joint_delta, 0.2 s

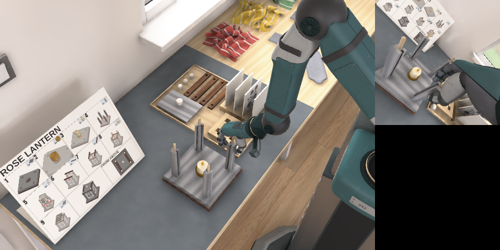R joints 97 45 135 -39 -2, 19 -420 156, -3 -3 -100, -10 -99 3, 32, tips 15 24 124, 24 71 126, 7 70 125. Torso joints 780. Base. Camera 741 -141 1197, -54 -33 -77, -51 86 -1

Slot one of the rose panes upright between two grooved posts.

R500481508511500500t500500500i500500500m500500500 B500500500
